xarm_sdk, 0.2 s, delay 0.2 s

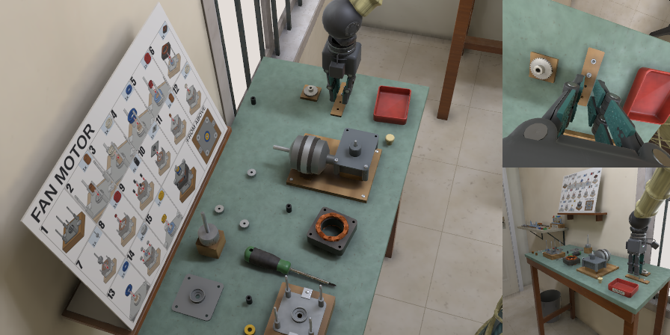R 734 -300 47, 0 0 -100, -100 0 0, 18. Camera 446 786 1278, 27 -53 -80, -93 -34 -9
arm.set_servo_cartesian([733.9, -299.7, 46.8, 179.8, 0.1, -89.9])
arm.set_gripper_position(136)

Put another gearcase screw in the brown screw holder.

arm.set_servo_cartesian([701.6, -235.0, 101.2, 179.8, 0.0, -89.9])
arm.set_gripper_position(135)
